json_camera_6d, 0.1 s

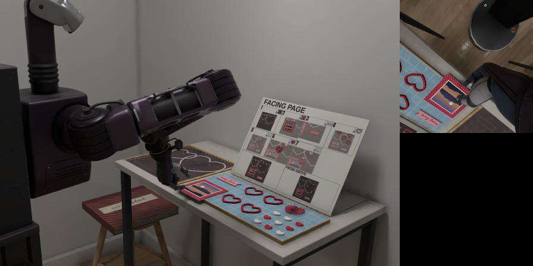R -47 144 1302, 67 34 66, -40 91 -7, 14, tips 13 21 105, 13 58 106, 5 37 62, -8 34 56, -18 33 50. Base. Camera 564, 1 -96 -27
{"arm": {"position": [-0.047, 0.144, 1.302], "rotation": [0.627, 0.223, -0.746, -0.403, 0.913, -0.066], "gripper": 0.014, "thumb": [0.013, 0.021, 0.105], "index": [0.013, 0.058, 0.106], "middle": [0.005, 0.037, 0.062], "ring": [-0.008, 0.034, 0.056], "little": [-0.018, 0.033, 0.050]}, "base": [0.000, 0.000, 0.000]}

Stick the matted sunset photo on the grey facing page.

{"arm": {"position": [-0.048, 0.146, 1.305], "rotation": [0.627, 0.223, -0.747, -0.404, 0.912, -0.066], "gripper": 0.014, "thumb": [0.013, 0.021, 0.105], "index": [0.013, 0.058, 0.106], "middle": [0.005, 0.037, 0.063], "ring": [-0.008, 0.034, 0.056], "little": [-0.018, 0.033, 0.050]}, "base": [0.000, 0.000, 0.000]}
